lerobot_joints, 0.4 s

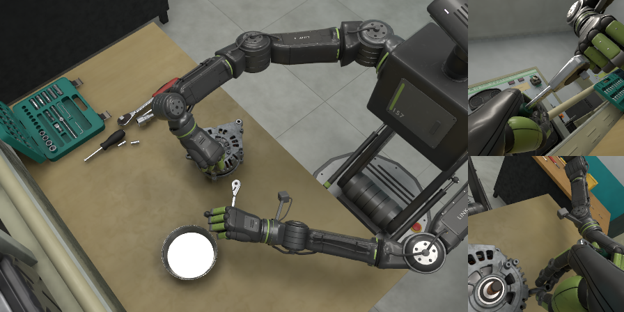R joints 88 40 -74 50 117 -101 -90, 550 -288 896, 2 0 -100, -27 96 0, 2, tips 14 38 123, 24 55 125, 6 57 124, -10 43 56, -22 42 51. L joints 70 6 -86 61 99 20 -29, 664 -165 904, 63 -63 -46, -30 35 -89, 0, tips 24 -67 106, 21 -45 62, 6 -40 64, -10 -39 62, -18 -34 50. Torso joints 298. Camera 855 181 1968, -30 -37 -88, -76 65 -1
{"right_j1.pos": 87.5, "right_j2.pos": 39.9, "right_j3.pos": -74.4, "right_j4.pos": 49.7, "right_j5.pos": 116.7, "right_j6.pos": -100.5, "right_j7.pos": -90.4, "right_grip.pos": 2, "right_thumb_x.pos": 14.4, "right_thumb_y.pos": 38.5, "right_thumb_z.pos": 123.4, "right_index_x.pos": 23.8, "right_index_y.pos": 54.9, "right_index_z.pos": 125.2, "right_middle_x.pos": 6.0, "right_middle_y.pos": 56.6, "right_middle_z.pos": 124.1, "right_ring_x.pos": -10.5, "right_ring_y.pos": 42.6, "right_ring_z.pos": 56.2, "right_little_x.pos": -21.8, "right_little_y.pos": 41.6, "right_little_z.pos": 51.1, "left_j1.pos": 70.3, "left_j2.pos": 6.1, "left_j3.pos": -86.2, "left_j4.pos": 61.0, "left_j5.pos": 99.1, "left_j6.pos": 20.1, "left_j7.pos": -29.0, "left_grip.pos": 0, "left_thumb_x.pos": 24.3, "left_thumb_y.pos": -67.0, "left_thumb_z.pos": 105.9, "left_index_x.pos": 21.2, "left_index_y.pos": -45.2, "left_index_z.pos": 62.1, "left_middle_x.pos": 5.6, "left_middle_y.pos": -40.2, "left_middle_z.pos": 63.8, "left_ring_x.pos": -10.1, "left_ring_y.pos": -38.7, "left_ring_z.pos": 61.6, "left_little_x.pos": -17.8, "left_little_y.pos": -33.7, "left_little_z.pos": 49.6, "t1.pos": 298.1}

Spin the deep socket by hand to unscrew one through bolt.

{"right_j1.pos": 89.8, "right_j2.pos": 30.5, "right_j3.pos": -76.2, "right_j4.pos": 35.1, "right_j5.pos": 112.5, "right_j6.pos": -113.3, "right_j7.pos": -111.4, "right_grip.pos": 0, "right_thumb_x.pos": 15.7, "right_thumb_y.pos": 45.7, "right_thumb_z.pos": 121.4, "right_index_x.pos": 22.6, "right_index_y.pos": 50.9, "right_index_z.pos": 124.0, "right_middle_x.pos": 5.8, "right_middle_y.pos": 53.6, "right_middle_z.pos": 123.0, "right_ring_x.pos": -10.2, "right_ring_y.pos": 42.6, "right_ring_z.pos": 56.2, "right_little_x.pos": -21.2, "right_little_y.pos": 41.5, "right_little_z.pos": 51.3, "left_j1.pos": 70.4, "left_j2.pos": 6.1, "left_j3.pos": -86.1, "left_j4.pos": 61.1, "left_j5.pos": 99.5, "left_j6.pos": 19.8, "left_j7.pos": -29.4, "left_grip.pos": 0, "left_thumb_x.pos": 25.8, "left_thumb_y.pos": -84.0, "left_thumb_z.pos": 90.5, "left_index_x.pos": 20.2, "left_index_y.pos": -40.4, "left_index_z.pos": 60.2, "left_middle_x.pos": 5.7, "left_middle_y.pos": -40.3, "left_middle_z.pos": 63.8, "left_ring_x.pos": -11.1, "left_ring_y.pos": -40.9, "left_ring_z.pos": 58.3, "left_little_x.pos": -16.0, "left_little_y.pos": -36.4, "left_little_z.pos": 49.2, "t1.pos": 298.1}
